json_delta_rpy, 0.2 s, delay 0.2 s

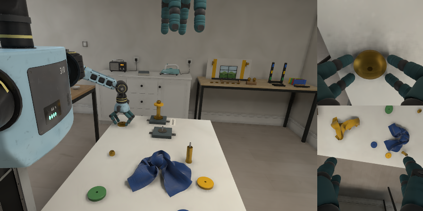R 396 -112 502, 0 0 -100, 0 100 0, 112, tips 19 -66 131, 19 66 131, -19 66 131, -19 -66 131. L 214 567 7, 0 0 -100, 94 -34 0, 52, tips 19 34 118, 19 -34 118, -19 -34 118, -19 34 118. Base. Camera 331 -474 475, 8 94 -32, 100 -8 3

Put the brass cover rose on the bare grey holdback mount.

{"right": {"position": {"x": -0.5, "y": -0.5, "z": 0.1}}}
